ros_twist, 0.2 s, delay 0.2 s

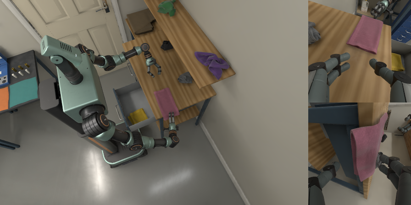R 529 -142 786, 35 86 -36, 0 39 92, 82, tips 0 -50 145, 12 49 147, -12 49 146. L 533 224 914, 10 -72 -68, -96 -25 12, 39, tips 0 29 146, 12 -28 146, -12 -28 146. Base. Camera 286 -612 2148, 10 43 -90, 93 -35 -6

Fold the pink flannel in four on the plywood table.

right_twist: {linear: {x: 0.004, y: 0.063, z: 0.000}, angular: {x: 0.00, y: 0.00, z: 0.00}}
right_gripper: {position: 0.082}
right_thumb: {thumb_x: 0.000, thumb_y: 0.000, thumb_z: 0.000}
right_index: {index_x: 0.000, index_y: 0.000, index_z: 0.000}
right_middle: {middle_x: 0.000, middle_y: 0.000, middle_z: 0.000}
left_twist: {linear: {x: 0.000, y: 0.000, z: 0.000}, angular: {x: 0.00, y: 0.00, z: 0.00}}
left_gripper: {position: 0.040}
left_thumb: {thumb_x: 0.000, thumb_y: 0.000, thumb_z: 0.000}
left_index: {index_x: 0.000, index_y: 0.000, index_z: 0.000}
left_middle: {middle_x: 0.000, middle_y: 0.000, middle_z: 0.000}
cmd_vel: {linear: {x: 0.000, y: 0.000}, angular: {z: 0.00}}
